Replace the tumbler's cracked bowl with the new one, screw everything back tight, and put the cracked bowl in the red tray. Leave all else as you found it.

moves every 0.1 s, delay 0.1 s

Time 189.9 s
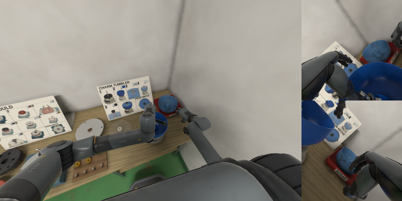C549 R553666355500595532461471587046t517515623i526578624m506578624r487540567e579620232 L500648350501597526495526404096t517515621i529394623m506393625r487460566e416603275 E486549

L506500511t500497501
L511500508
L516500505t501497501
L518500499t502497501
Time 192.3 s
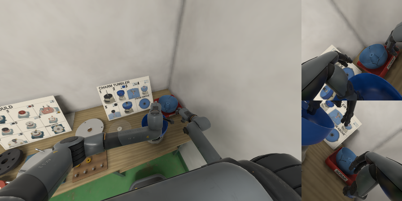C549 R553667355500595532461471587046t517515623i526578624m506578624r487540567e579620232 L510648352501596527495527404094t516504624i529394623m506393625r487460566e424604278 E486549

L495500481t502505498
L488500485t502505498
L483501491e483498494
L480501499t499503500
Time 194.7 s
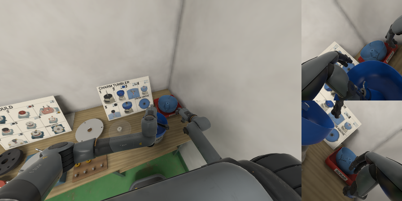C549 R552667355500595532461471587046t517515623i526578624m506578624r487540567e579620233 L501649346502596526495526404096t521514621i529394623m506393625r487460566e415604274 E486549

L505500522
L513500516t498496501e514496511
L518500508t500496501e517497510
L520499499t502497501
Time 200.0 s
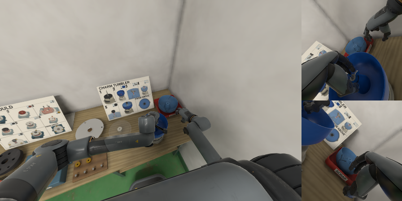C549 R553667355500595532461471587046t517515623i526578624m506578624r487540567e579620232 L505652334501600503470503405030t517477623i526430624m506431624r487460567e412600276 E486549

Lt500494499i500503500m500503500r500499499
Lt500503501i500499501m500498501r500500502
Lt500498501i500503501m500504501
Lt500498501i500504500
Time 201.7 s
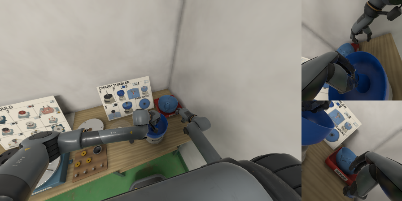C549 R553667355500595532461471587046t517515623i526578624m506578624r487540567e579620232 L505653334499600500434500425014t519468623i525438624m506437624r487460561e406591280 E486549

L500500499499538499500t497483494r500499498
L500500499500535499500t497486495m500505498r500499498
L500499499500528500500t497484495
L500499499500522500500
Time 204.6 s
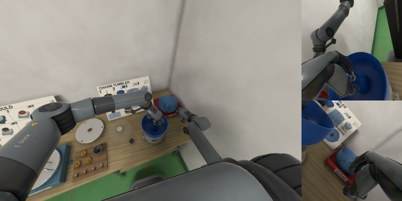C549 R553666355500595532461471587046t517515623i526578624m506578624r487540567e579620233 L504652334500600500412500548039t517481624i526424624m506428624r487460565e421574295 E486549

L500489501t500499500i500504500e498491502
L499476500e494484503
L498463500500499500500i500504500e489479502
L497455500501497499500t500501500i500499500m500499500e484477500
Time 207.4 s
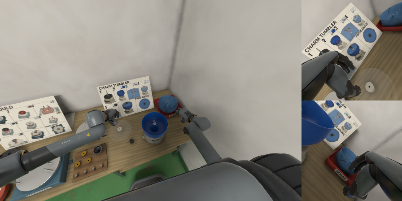C549 R553667355500595532461471587046t517515623i526578624m506578624r487540567e579620232 L437658343500600500495500400047t517485624i526422625m506421624r487460567e379585249 E486549

L500540499
L500530499
L501516500
L501505500
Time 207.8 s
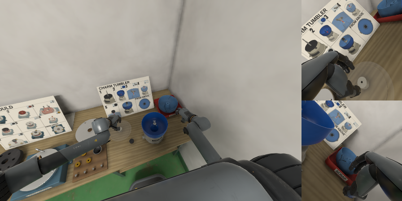C549 R553667355500595532461471587046t517515623i526578624m506578624r487540567e579620232 L436674342500600500495500400047t517485624i526422625m506421624r487460567e384595249 E486549

hold
hold
L500510500
L500521499e506508502
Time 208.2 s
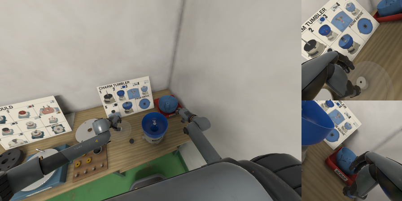C549 R553667355500595532461471587046t517515623i526578624m506578624r487540567e579620232 L437675343500600500495500400047t517485624i526422625m506421624r487460567e385596249 E486549

L501525499
L501522500
L500521500
L500517500
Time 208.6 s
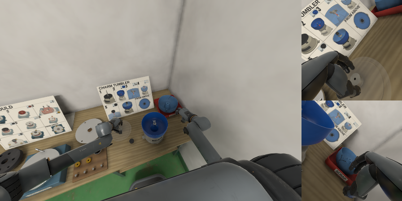C549 R553667355500595532461471587046t517515623i526578624m506578624r487540567e579620232 L437685342500600500495500400047t517485624i526422625m506421624r487460567e388599249 E486549

L500510499
hold
L500500500
Lt500497500i500503500m500503500
Lt500491500i499508500m500508500
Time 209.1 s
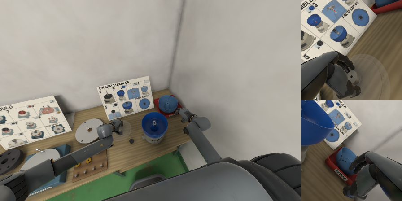C549 R553667355500595532461471587046t517515623i526578624m506578624r487540567e579620232 L437688342500600500495500400047t517485624i526422625m506421625r487460567e390602249 E486549

Lt500488500i499512500m500512500
Lt500488500i499512500m500512500
Lt500500499i500500499m500500499
Lt501496498i500500499m500499499r500500499
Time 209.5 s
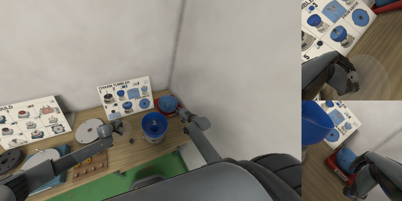C549 R553667355500595532461471587046t517515623i526578624m506578624r487540567e579620232 L437688342500600500495500400029t516477624i526431625m506431625r487460567e390602249 E486549

Lt501490497i500502499m500501498r500500497
Lt501489498i500505499m500504499
Lt501489498i499507499m500506499r500500497
Li499508499r500500497
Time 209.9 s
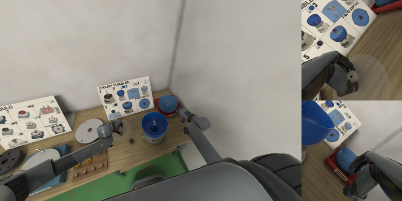C549 R553667355500595532461471587046t517515623i526578624m506578624r487540567e579620232 L437688342500600500495500400028t517475623i526430624m506430624r487460564e390602249 E486549

Lr500500497
Lt501489498r500500497
Lm500505498r500500497
L500498500
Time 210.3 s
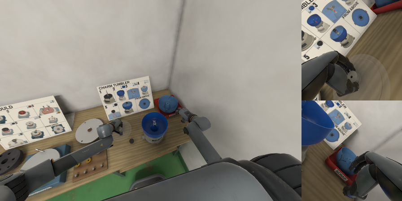C549 R553667355500595532461471587046t517515623i526578624m506578624r487540567e579620232 L437688342500600500495500400028t517475623i526431625m506431624r487460560e390602249 E486549

L500488500r500499498
L500474500
L500461500
L500452500r500499499e482475502
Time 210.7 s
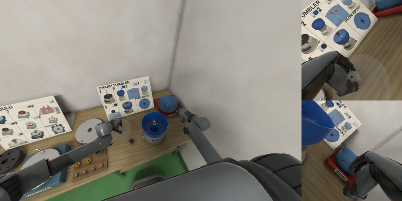C549 R553667355500595532461471587046t517515623i526578624m506578624r487540567e579620232 L437681342500600500495500400028t516475623i526431625m506432624r487459558e388600249 E486549

L500448501e482472503
L500447500e484472503
L501447500e485472502
L501447501e487473503
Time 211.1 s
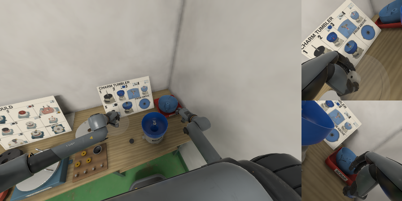C549 R553667355500595532461471587046t517515623i526578624m506578624r487540567e579620232 L437659342500600500495500400028t516475623i526431625m506432624r487458557e381589249 E486549

L504447500e490475504
L510450499e493478506
L523456498e500488512
L535466496e507497519
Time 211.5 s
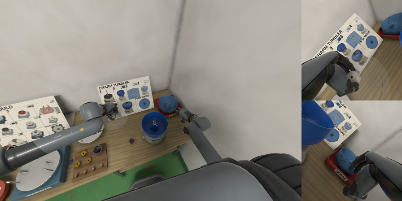C549 R553666355500595532461471587046t517515623i526578624m506578624r487540567e579620232 L440638342500600500495500400028t516475623i526431625m506432624r487458557e376578250 E486549

L545480495e514507525
L550491495e520514529
L553497495e525518531
L552499494
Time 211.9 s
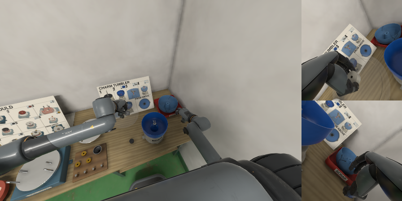C549 R553667355500595532461471587046t517515623i526578624m506578624r487540567e579620232 L459630339500600500495500400028t516475623i526431625m506432624r487458557e381581260 E486549

L552499494
L552499494
L552500494e536512528
L551500494e538509527
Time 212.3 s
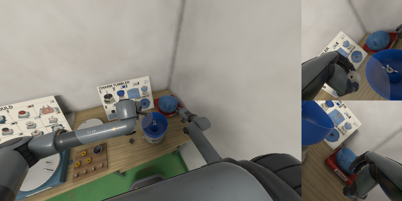C549 R553667355501595532461471587046t517515623i526578624m506578624r487540567e579620232 L482630337500600500495500400028t516475623i526431625m506432624r487458557e395588272 E486549

L550500494e539508524
L547500494e538506520
L533505496
L517510498
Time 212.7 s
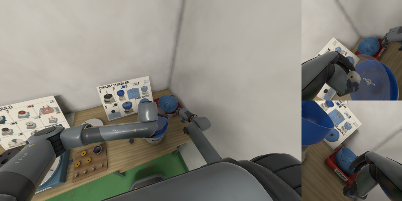C549 R553667355500595532461471587046t517515623i526578624m506578624r487540567e579620232 L502631334500600500495500400028t516475623i526431625m506432624r487458557e411592282 E486549

L506507499
hold
hold
hold
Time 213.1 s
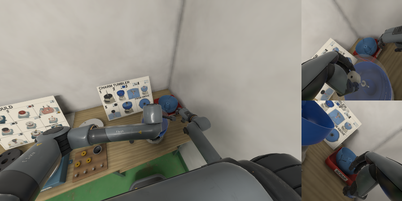C549 R553667355500595532461471587046t517515623i526578624m506578624r487540567e579620232 L505633334500600500495500400028t516475623i526431625m506432624r487458557e416593284 E486549

L500505500
L499511500
L499512500
L499510500
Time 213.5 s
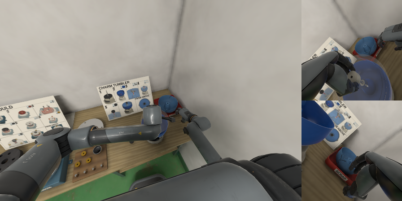C549 R553667355500595532461471587046t517515623i526578624m506578624r487540567e579620232 L505636334500600500495500400028t516475623i526431625m506432624r487458557e415594283 E486549

L500510500
L500510500
L500512500
L500515500
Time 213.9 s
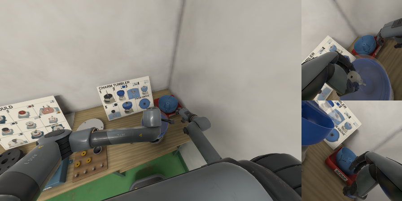C549 R553667355500595532461471587046t517515623i526578624m506578624r487540567e579620232 L505641334500600500495500400028t516475623i526431625m506432624r487458557e415596282 E486549

L500514499
L500509499
L500505500
hold
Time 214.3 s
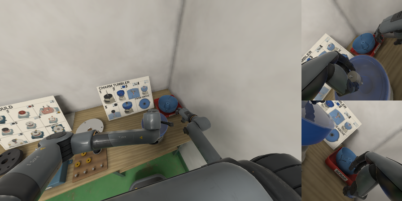C549 R553667355500595532461471587046t517515623i526578624m506578624r487540567e579620232 L505646334500600500495500400028t516475623i526431625m506431624r487458557e416597280 E486549

L500500499
hold
Lt502491498i500506498m500503499r500499500
Lt501497500i500502500m500501500r500499500
Lt500501500i500499500m500499500r500501500
Lt500501500i500499500m500499500r500501500
Lt500502500i500498500m500498500
Lt500503500i500498500m500498500
Lt500506500i501494500m500494500r500500502
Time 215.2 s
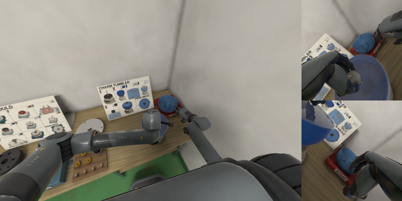C549 R553667355500595532461471587046t517515623i526578624m506578624r487540567e579620232 L505646334500600500495500400032t516477624i526428625m506429624r487458557e416598280 E486549

L500500500t500507500i501494500m500493500r500501505
Lm500495500r500501505
Lr500501506
Lr500501505
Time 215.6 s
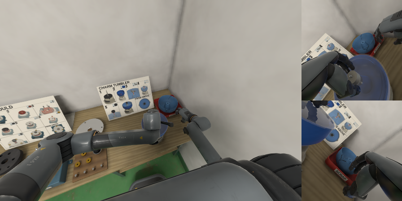C549 R553667355500595532461471587046t517515623i526578624m506578624r487540567e579620232 L505646334500600500495500400045t516484624i526422625m506422624r487459562e416598280 E486549

hold
L500498500r500500502
L500488500e499494505
L498476499e496490506
